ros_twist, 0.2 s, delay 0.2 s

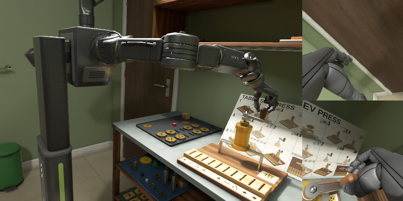R 513 -595 1111, 12 0 -99, 79 -60 9, 23, tips 12 21 105, 20 56 105, 5 58 106, -8 36 47, -18 35 43. L 294 608 1241, 31 14 -94, -85 -40 -34, 81, tips 13 10 103, 18 -89 104, 3 -90 105, -11 -90 102, -24 -88 86. Base. Camera -287 -917 1304, 60 76 -24, 79 -60 6

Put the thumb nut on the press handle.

right_twist: {linear: {x: 0.000, y: 0.001, z: 0.030}, angular: {x: 0.00, y: 0.00, z: 0.00}}
right_gripper: {position: 0.038}
right_thumb: {thumb_x: 0.000, thumb_y: 0.000, thumb_z: 0.000}
right_index: {index_x: 0.000, index_y: 0.000, index_z: 0.000}
right_middle: {middle_x: 0.005, middle_y: -0.005, middle_z: 0.000}
right_ring: {ring_x: 0.000, ring_y: -0.003, ring_z: 0.009}
right_little: {little_x: 0.000, little_y: -0.003, little_z: 0.006}
left_twist: {linear: {x: 0.000, y: 0.000, z: 0.000}, angular: {x: 0.00, y: 0.00, z: 0.00}}
left_gripper: {position: 0.081}
left_thumb: {thumb_x: 0.000, thumb_y: 0.000, thumb_z: 0.000}
left_index: {index_x: 0.000, index_y: 0.000, index_z: 0.000}
left_middle: {middle_x: 0.000, middle_y: 0.000, middle_z: 0.000}
left_ring: {ring_x: 0.000, ring_y: 0.000, ring_z: 0.000}
left_little: {little_x: 0.000, little_y: 0.000, little_z: 0.000}
cmd_vel: {linear: {x: 0.000, y: 0.000}, angular: {z: 0.00}}
